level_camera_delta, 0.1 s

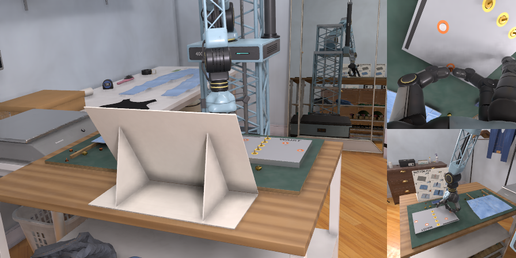R 67 478 1414, 1 100 -6, 11 -6 -99, 5, tips 0 -16 158, 30 115 165, 0 12 160, -30 114 165. Base. Camera 520, -2 29 96, 100 7 0

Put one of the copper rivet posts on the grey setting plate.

R501504501500500500497t500501499i500499500m500498499r500500500 B500500500
